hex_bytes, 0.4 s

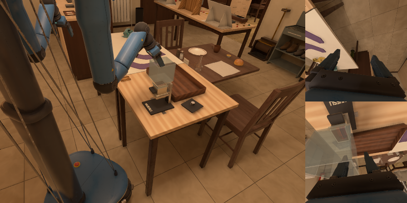R 69 477 942, 46 86 24, -47 1 88, 48. L -557 443 1212, 1 91 42, -100 0 2, 94. Base. Camera 1555, 4 63 78, 100 -6 0

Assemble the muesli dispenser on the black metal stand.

6B77F45F48008008007D1800800800800800800000800800800
